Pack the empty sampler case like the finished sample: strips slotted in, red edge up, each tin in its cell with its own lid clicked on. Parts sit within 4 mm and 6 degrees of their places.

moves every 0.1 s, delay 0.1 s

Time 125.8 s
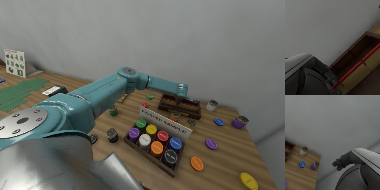C540 R592519277500600500568500573096t515488623i521606624m504606625e611512211 L565621376503600508465508407009t515465625i521441625m505439625e485553340 E543540

Li500498500
hold
L500491500
L498480500i500499500
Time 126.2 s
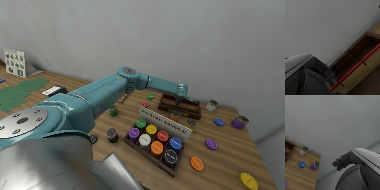C540 R592519277500600500568500573096t515488623i521606624m504606625e611512211 L565620376503600508465508407017t515469625i521438625m505437625e484553341 E543540

L488471504t500502500i500498500m500499500e484481508
L474470508e472479511
L460478512e460484512
L452491514499500501500e453492510
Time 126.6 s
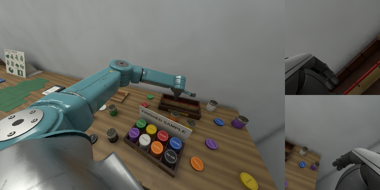C540 R592520277500600500568500573096t515488623i521606624m504606625e611512211 L558610378504600508465509407020t515471625i521436625m505436625e478547343 E543540

L448499515e449496507
L447500516498501501500e450496504
L447499516e450496500
L447499516e452497497
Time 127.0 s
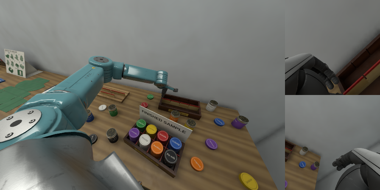C540 R592519277500600500568500573096t515488623i521606624m504606625e611512211 L533608385503600506464507407020t515471625i521436625m505436625e452544346 E543540

L447500516e454498494
L447501516499500501500
L448500516
L448499515499500500500
